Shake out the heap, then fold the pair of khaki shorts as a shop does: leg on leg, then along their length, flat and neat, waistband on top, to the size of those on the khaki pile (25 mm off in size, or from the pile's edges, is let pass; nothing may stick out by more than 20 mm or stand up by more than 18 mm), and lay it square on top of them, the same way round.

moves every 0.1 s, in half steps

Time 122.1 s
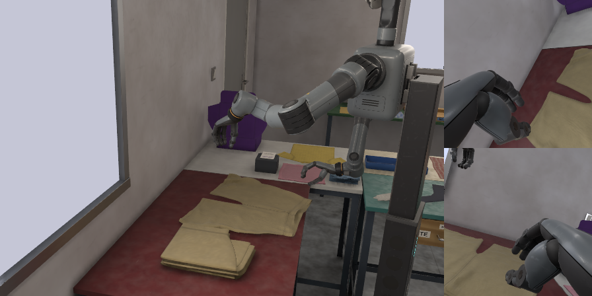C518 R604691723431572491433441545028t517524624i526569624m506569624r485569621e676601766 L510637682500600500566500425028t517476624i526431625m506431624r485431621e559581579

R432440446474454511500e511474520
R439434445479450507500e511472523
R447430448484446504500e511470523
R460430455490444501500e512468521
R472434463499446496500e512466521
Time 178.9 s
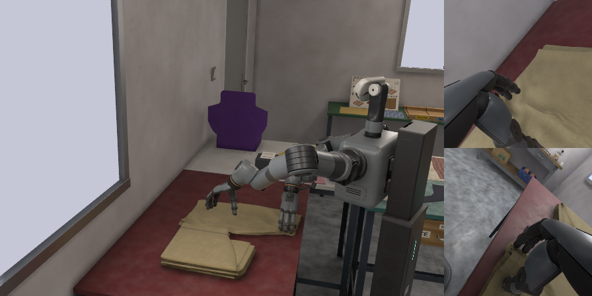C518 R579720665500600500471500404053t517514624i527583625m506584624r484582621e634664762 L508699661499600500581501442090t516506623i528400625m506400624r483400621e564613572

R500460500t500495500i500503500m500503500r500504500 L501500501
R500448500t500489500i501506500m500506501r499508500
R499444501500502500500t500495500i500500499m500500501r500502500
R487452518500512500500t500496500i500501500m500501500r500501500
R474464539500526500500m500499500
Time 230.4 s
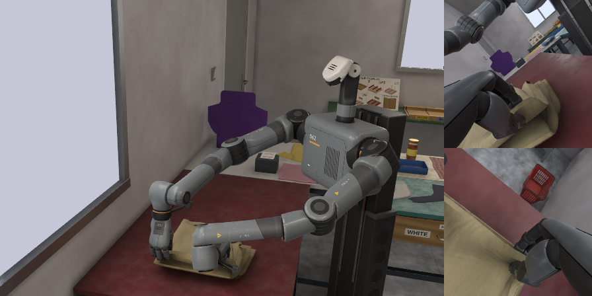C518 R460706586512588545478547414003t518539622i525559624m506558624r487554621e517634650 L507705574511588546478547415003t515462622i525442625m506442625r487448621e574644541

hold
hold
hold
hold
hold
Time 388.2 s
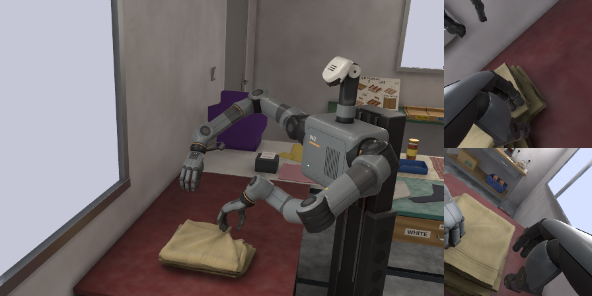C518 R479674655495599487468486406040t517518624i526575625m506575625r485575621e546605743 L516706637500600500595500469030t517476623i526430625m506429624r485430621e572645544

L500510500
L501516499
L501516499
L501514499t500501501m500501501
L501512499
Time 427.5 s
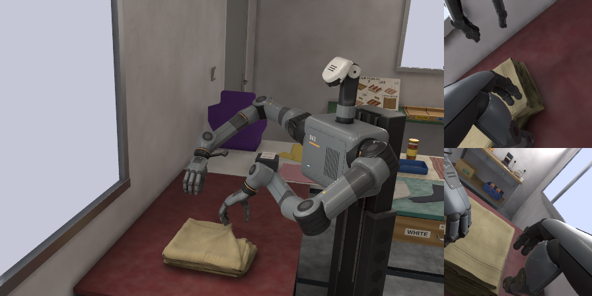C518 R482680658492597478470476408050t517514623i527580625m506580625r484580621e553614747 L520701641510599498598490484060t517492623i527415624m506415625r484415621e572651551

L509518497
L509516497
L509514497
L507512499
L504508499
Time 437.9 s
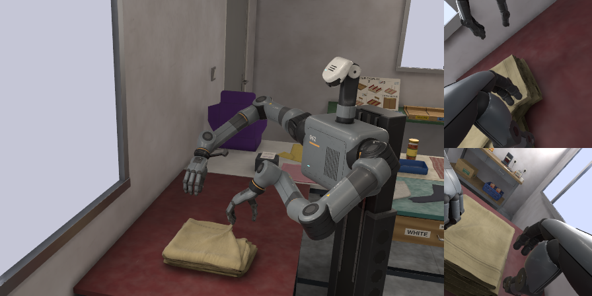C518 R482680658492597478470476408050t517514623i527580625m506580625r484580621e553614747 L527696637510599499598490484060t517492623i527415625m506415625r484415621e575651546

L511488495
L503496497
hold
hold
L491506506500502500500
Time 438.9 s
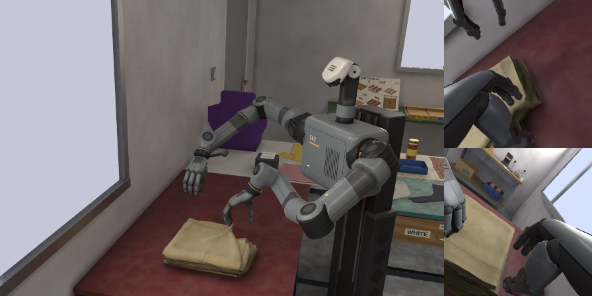C518 R482680658492597478470476408050t517514623i527580625m506580625r484580621e553614747 L524701639511599498598489484060t517492623i527415625m506415625r484415621e574652549

L507524499
L507522499
L506520497
L503516497
L503510500
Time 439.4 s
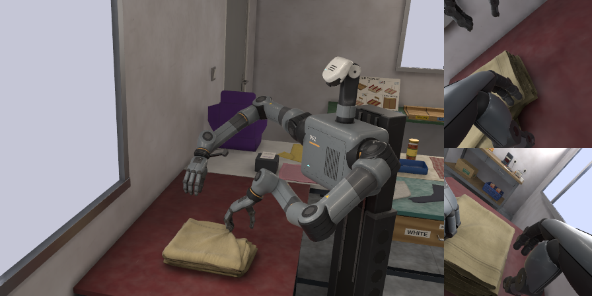C518 R482680658492597478470476408050t517514623i527580625m506580625r484580621e553614747 L525706639510599498598490484060t517492623i527415625m506415625r484415621e575654548

hold
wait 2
L500502500
L500504500m500499500
L500506500
L500508500
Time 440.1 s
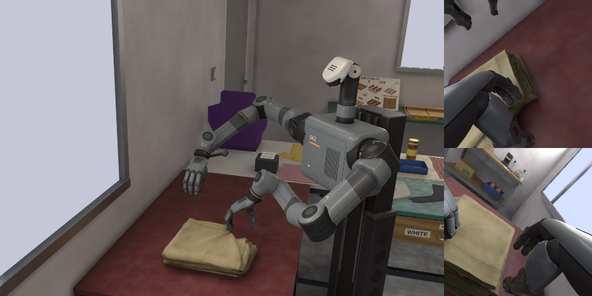C518 R482680658492597478470476408050t517514623i527580625m506580624r484580621e552614747 L525706639510599498598490484060t517492623i527415625m506415624r484415621e575654548

L499508499
L499506499
L500500500i500499500
Lr500499500
hold
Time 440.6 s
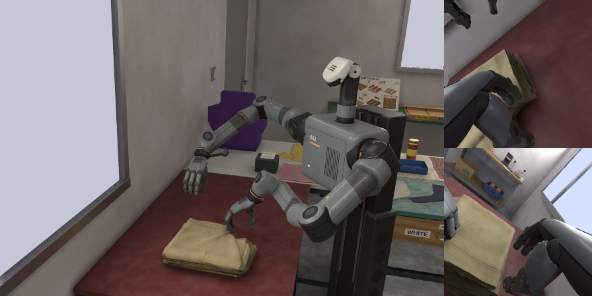C518 R482680658492597478470476408050t517514623i527580625m506580625r484580621e553614747 L525707639510599499598490484060t517492623i527415624m506415624r484415621e576654548

hold
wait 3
L497500500r500499499
L496500501i500499501m500499501
L496500501
L496502501r500499500
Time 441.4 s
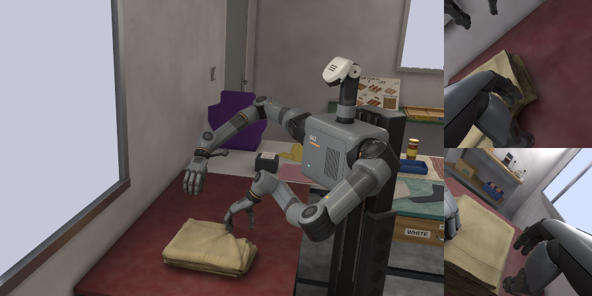C518 R482680658492597478470476408050t517514623i527580625m506580625r484580621e553614747 L525707639510599498598490484060t517492623i527415625m506415625r484415620e575654549

L494502500i500499500m500499500
L494500500r500499501
L496500501
L496502501i500498499
hold
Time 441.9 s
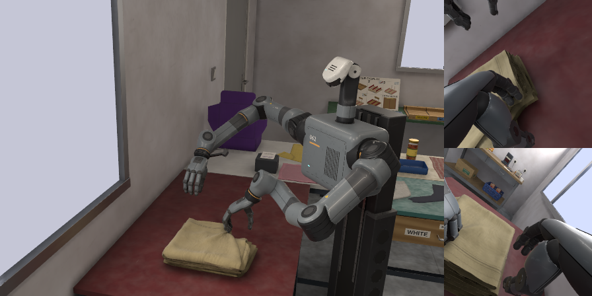C518 R482680658492597478470476408050t517514623i527580625m506580625r484580621e553614747 L524707639510599498598490484060t517492623i527416625m506415625r484414621e575654549

hold
Lr500501500
hold
hold
Lm500499499r500499500
Lr500499500
hold
hold
hold
Lm500499501
Li500499501
Lm500500501
hold
hold
hold
Li500499499
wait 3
L500498500
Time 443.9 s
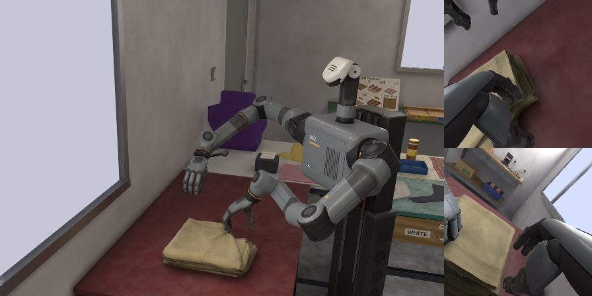C518 R482680658492597478470476408050t517514623i527580625m506580625r484580621e553614747 L524707639510599498598490484060t517492623i527415624m506415625r484415621e575654549

L499494501
L499492501
L500490500i500500501m500500499
L500488500i500501500
L499486499i500501500
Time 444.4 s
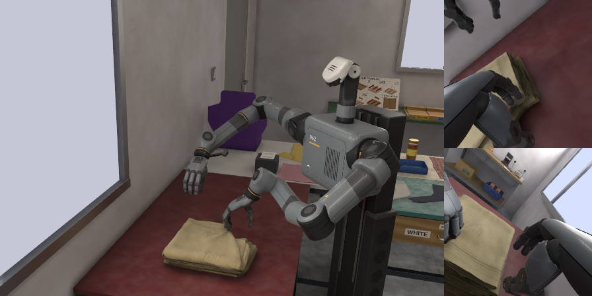C518 R482680658492597478470476408050t517514623i527580625m506580625r484580621e553614747 L523704639510599498598489484060t517492623i527415625m506415624r484415621e574653549

L501482499
L506480497
L510476496m500500501
L514474492
L519474490
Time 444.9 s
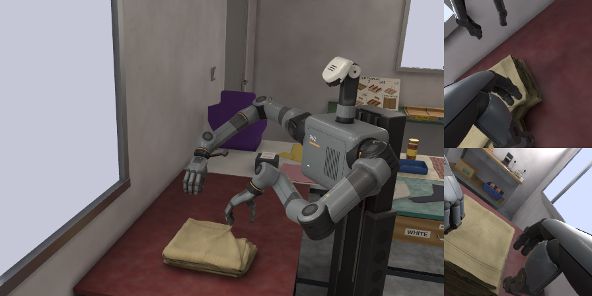C518 R482680658492597478470476408050t517514623i527580625m506580625r484580621e553614747 L526698638510599499598490484060t517492623i527415625m506415625r484415621e575652547

L520478489
L513486493
hold
hold
hold
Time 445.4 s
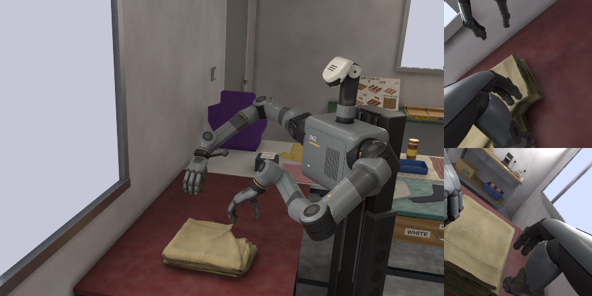C518 R482680658492597478470476408050t517514623i527580625m506580624r484580621e553614747 L528696637510599499598490484060t517492623i527415625m506415625r484415621e575651546

L499486479501502513500
L499470456504504524500
L501466446505506528500e542482434
L501466446507506530500
L500466448507504530500
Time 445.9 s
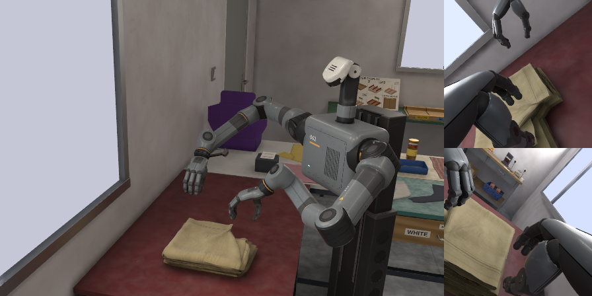C518 R482680658492597478470476408050t517514623i527580625m506580625r484580621e553614747 L527688625487599503597514480060t517492623i527415625m506415625r484415621e584648533

L498468449505504528500
L498468449505506528500
L497470448505508526500
L490478443500516511500e552452450
L481486440494526497500e535420453
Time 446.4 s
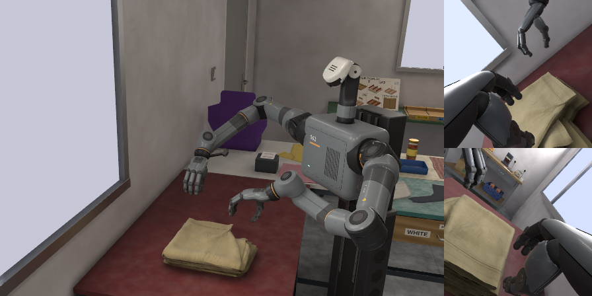C518 R482680658492597478470476408050t517514623i527580625m506580625r484580621e553614747 L524680610470595508590531470060t517492623i527415625m506415625r484414621e601642518

L474488442493530490500
L474490442492530489500
L477488442492530489500
L480488442493530490500
L477488442493530490500
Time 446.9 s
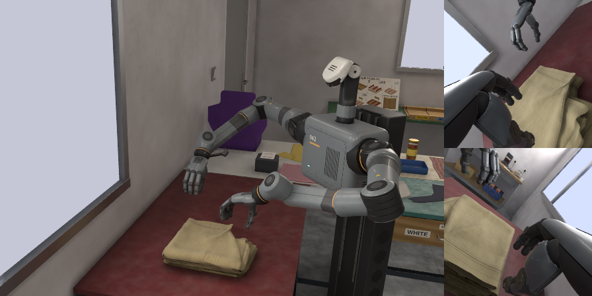C518 R482680658492597478470476408050t517514623i527580625m506580625r484580621e553614747 L518678594482598508580519442060t517492623i527415625m506415625r484414621e606618511

L477488442492530489500
L478488446493528490500
L478490449494524491500
L478492449493524490500e483460514
L478490446492528489500e481500507
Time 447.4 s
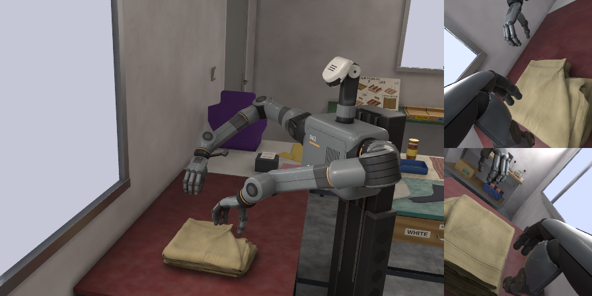C518 R482680658492597478470476408050t517514623i527580625m506580625r484580621e553614747 L512675579492600504564508423060t517492623i527415625m506415625r484414621e602597514

L480490444492532489500
L481490443492532489500
L485494459494526491500
L493496481
hold
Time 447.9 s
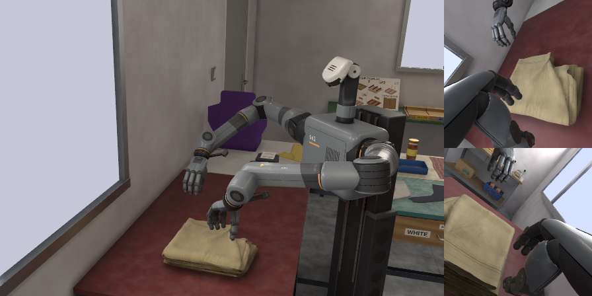C518 R482680658492597478470476408050t517514623i527580625m506580625r484580621e552614747 L508673568500600500547501412060t517492623i527415625m506415625r484414621e598601515

L501498499497500500500
L501500499
hold
L497508514500498497500
L494520539496496493500
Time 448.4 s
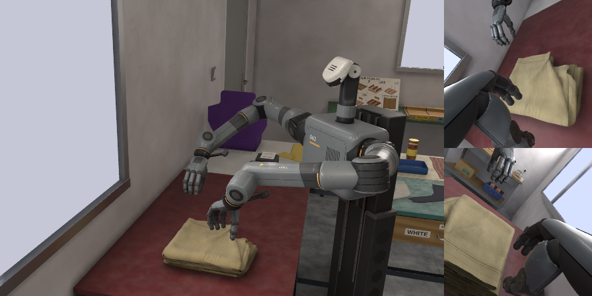C518 R482680658492597478470476408050t517514623i527580625m506580624r484580621e552614747 L508674570501600499548498412060t517492623i527415625m506415625r484414621e597601515

L490528559492492491500e453490526
L490530565492492491500e453488529
L490530565492492491500e448494533
L490530562493492490500e448498536
L490530559493492490500e451496539
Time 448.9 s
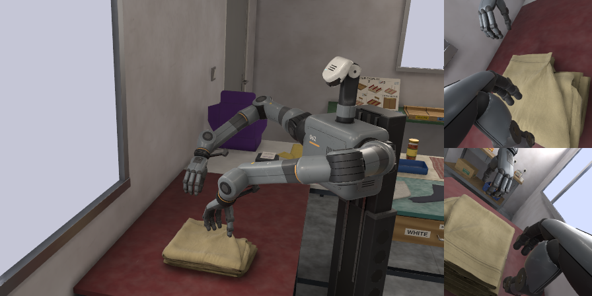C518 R482680658492597478470476408050t517514623i527580625m506580625r484580621e552614747 L506683588511599491553487416060t517492623i527415625m506415625r484414621e583600524

L490530559492492491500
L490530562492494491500
L490530562493494493500
L491534554494494494500
L494538539
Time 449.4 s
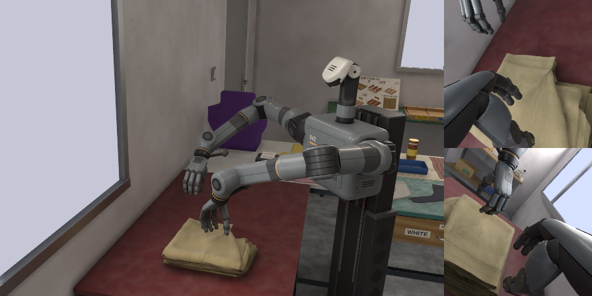C518 R482680658492597478470476408050t517514623i527580625m506580625r484580621e552614747 L503692603519597486557477421060t517492623i527415625m506415625r484414621e570602536

L494544528e477516528
L494546525
L495534521
hold
hold
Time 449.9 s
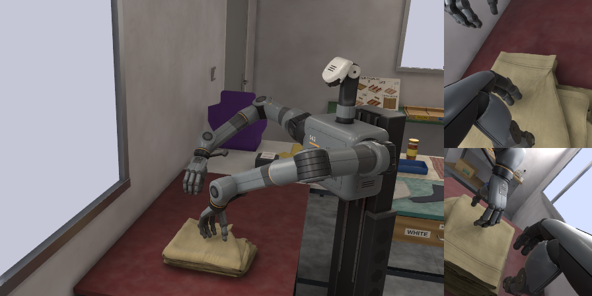C518 R482680658492597478470476408050t517514623i527580625m506580625r484580621e553614747 L502700608519597486557477421060t517492623i527415625m506415625r484414621e566606542

hold
hold
L500500500
hold
L500504500
L500506500
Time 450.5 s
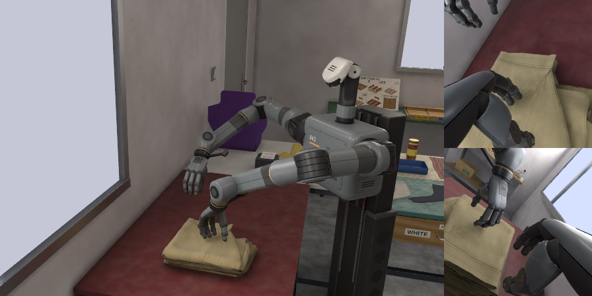C518 R482680658492597478470476408050t517514623i527580625m506580625r484580621e553614747 L502700608519597486557478421060t517492623i527415625m506415625r484414621e566606542

L501508499
L501508499
L500508500
L500508500
L500508500
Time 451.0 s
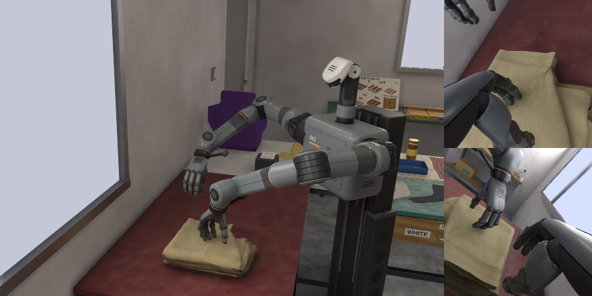C518 R482680658492597478470476408050t517514623i527580625m506580625r484580621e553614747 L502703608519597486557478421060t517492623i527415625m506415625r484414621e566608542

L500506500
L500506500
L500508500
L500508500
L501508499
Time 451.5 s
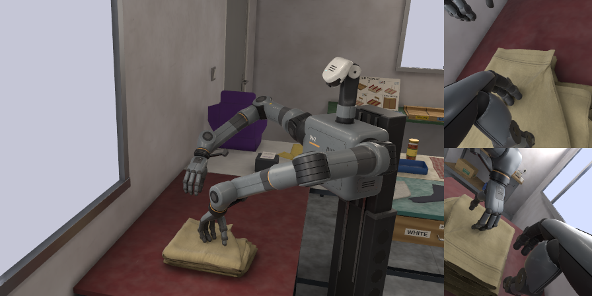C518 R482680658492597478470476408050t517514623i527580625m506580624r484580621e553614747 L502705608519597486557478421060t517492623i527415625m506415625r484414621e565609542

L501508499
L500508500
L500508500
L501510499
L500500500m500499500
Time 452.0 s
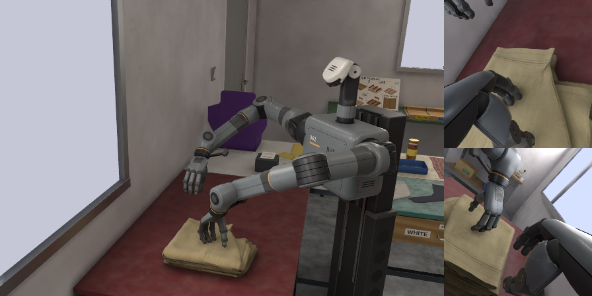C518 R482680658492597478470476408050t517514623i527580625m506580625r484580621e553614747 L502706608518597486557478421059t517492623i527416625m506416624r484415621e565610542

L501498499
hold
hold
Li500499500m500499500
hold
hold
hold
hold
Lr500501500
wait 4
Lm500499501
Li500500501
L500500500
L500496500
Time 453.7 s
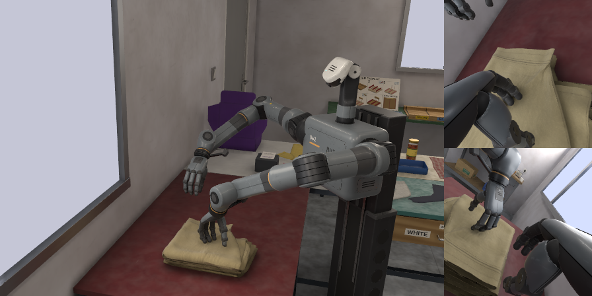C518 R482680658492597478470476408050t517514623i527580625m506580625r484580621e553614747 L502705608518597486557478421060t517492623i527415625m506415625r484415621e565610542

L500494500r500499500
L500492500500500497500
L501488499i500500499
L503476494
L503466492m500500499
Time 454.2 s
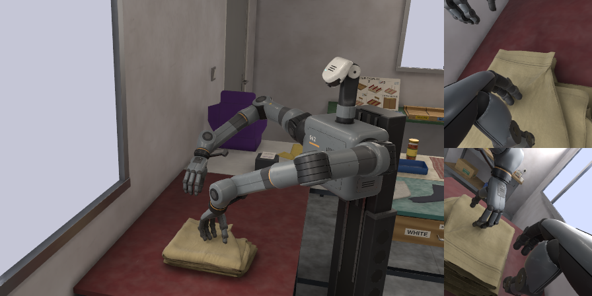C518 R482680658492597478470476408050t517514623i527580625m506580625r484580621e553614747 L503701607520597486557477421060t517492623i527415625m506414625r484414621e566608541

L504462490m500501499
L505462482501500501500
L508462462503504506500e530476465
L511460439506506509500e546476450
L513458430508506509500e550488446
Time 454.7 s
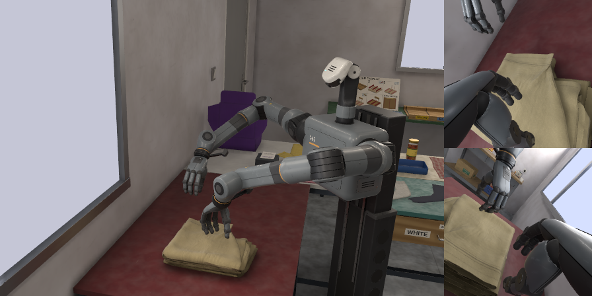C518 R482680658492597478470476408050t517514623i527580625m506580624r484580621e553614747 L504690597514598489555483419060t517492623i527415625m506415624r484414621e573602533

L513458430508508509500e555494447
L511460431508508509500e555496453
L511460431508508509500e556498457
L511460434508508509500e553500463
L513460432508508509500e556500466
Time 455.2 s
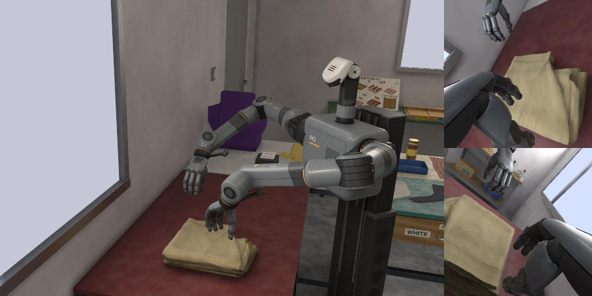C518 R482680658492597478470476408050t517514623i527580625m506580625r484580621e553614747 L507679578505600496550494413060t517492623i527415625m506415624r484414621e589601520

L511460431507508507500
L511466439506506506500
L506480466504502504500
hold
L499500501
